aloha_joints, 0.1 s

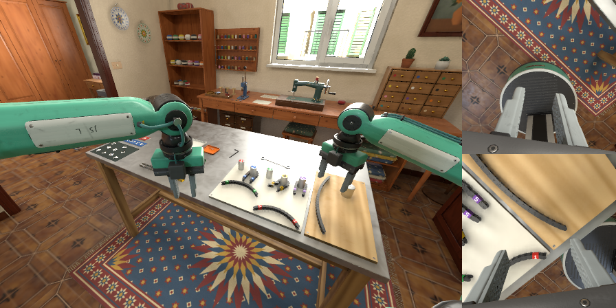R joints 75 86 -62 114 95 -103 109, 440 -490 1012, 0 0 -100, -99 -15 0, 70. L joints 112 13 -96 97 -68 86 -113, 501 -40 1057, 0 -1 -100, -26 -96 1, 32. Torso joints 572. Camera 129 -25 1387, 80 -30 -52, -35 -94 0
[1.957, 0.222, -1.682, 1.688, -1.194, 1.507, -1.976, 0.30, 1.316, 1.500, -1.074, 1.987, 1.655, -1.801, 1.908, 0.64, 0.572]

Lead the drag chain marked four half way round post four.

done
